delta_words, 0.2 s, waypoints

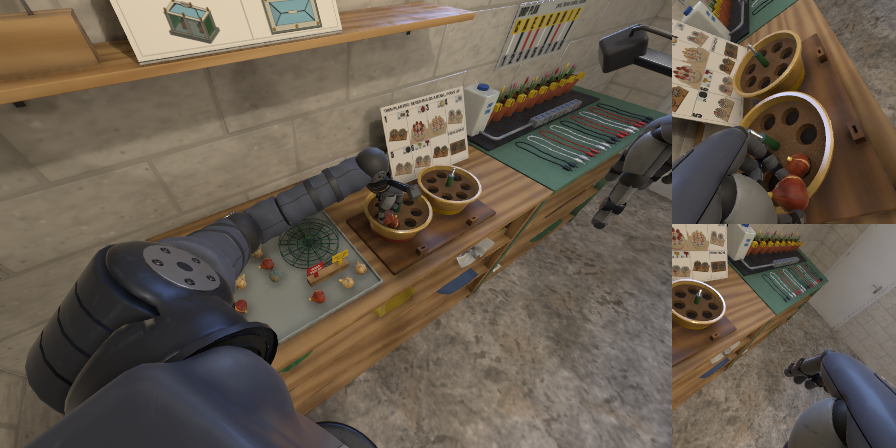R 363 236 269, 0 100 0, 68 0 73, 96, tips 15 -12 123, 21 106 124, 4 106 125, -13 107 122, -28 104 102. L 143 540 529, -7 99 -8, -67 -10 -74, 19, tips 14 -23 124, 15 -68 125, 7 -44 63, -10 -43 56, -22 -41 51. Base. Head 43 47. Camera 698, 0 74 68, 100 0 0

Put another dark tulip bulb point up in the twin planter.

R right 0 tipaway 0 L right 52 down 1 away 38 tipaway 8 ccw 3 tipleft 7 close 15t500488497i502512497m500500500r500500500l501500500 B500500500
